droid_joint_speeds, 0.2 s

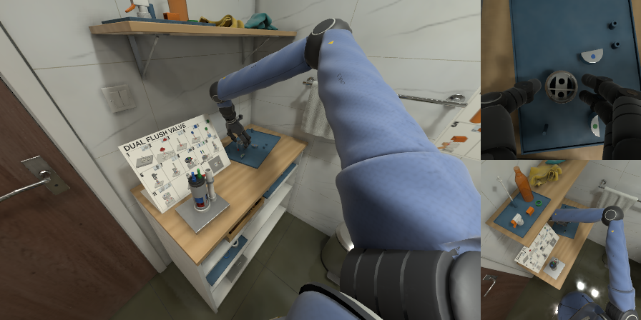R joints 119 32 -137 87 -71 4 -66, 909 -441 56, 17 -37 -91, -91 -41 0, 65, tips 0 -45 177, 15 43 178, -15 43 178. Torso joints 539. Base. Head -27 37. Camera 134 -45 569, 71 -36 -60, -46 -89 0

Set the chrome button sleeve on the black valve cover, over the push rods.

[-0.03, 0.00, 0.00, -0.02, 0.02, -0.02, 0.00, 0.57, 0.000, 0.000, 0.000, 0.000, 0.000, 0.000, 0.000, 0.000, 0.000, 0.000, 0.000, 0.000, 0.00, 0.00, 0.00]
